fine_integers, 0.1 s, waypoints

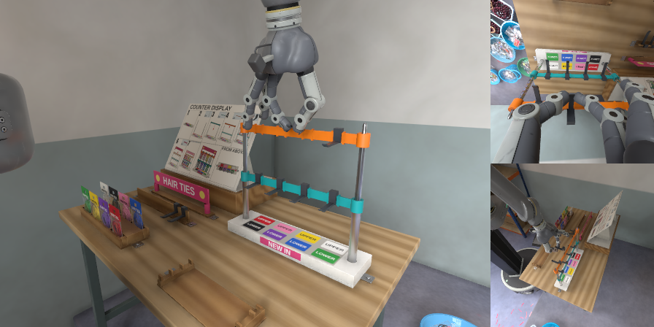R 526 -285 315, 29 -7 -95, 44 89 7, 5, tips 0 -16 175, 30 94 177, 0 12 178, -30 95 176. Base. Camera -41 -343 375, 93 26 -25, 26 -96 -1
52644,-28510,31481,6624,27589,14,541,0,-1635,17537,3034,9448,17656,0,1236,17756,-3034,9528,17631,0,0,0

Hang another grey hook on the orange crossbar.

53153,-29508,31169,6667,27591,-119,0,0,-1199,17381,3034,9439,17663,0,353,17398,-3034,9491,17648,2,-1,-2
